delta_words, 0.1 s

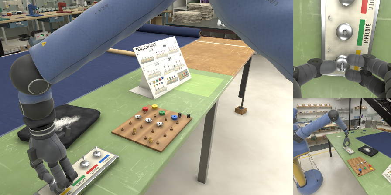R -269 529 519, 0 100 -1, 86 0 -52, 15, tips 0 -21 159, 15 17 160, -15 16 160. Base. Camera 1422, 0 43 90, 100 0 0

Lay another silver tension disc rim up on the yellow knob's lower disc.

R down 5 close 3t500502499i500499499m500498499 B500500500
